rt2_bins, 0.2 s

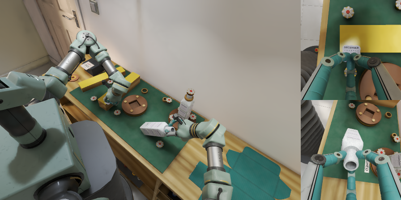R 502 -58 196, -23 65 -72, 97 9 -22, 23, tips 0 -19 146, 17 11 146, -16 11 146. L 337 335 101, -21 46 -87, 62 75 25, 0, tips 0 7 147, 7 -4 147, -9 -5 146. Base. Camera 179 -366 898, 36 55 -75, 86 -50 4

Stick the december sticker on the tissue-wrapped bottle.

0 128 128 128 128 128 128 241 128 128 128 128 128 128 128 128 128 129 126 140 120 130 118 255 128 128 128 128 128 128 128 128 128 128 128 128
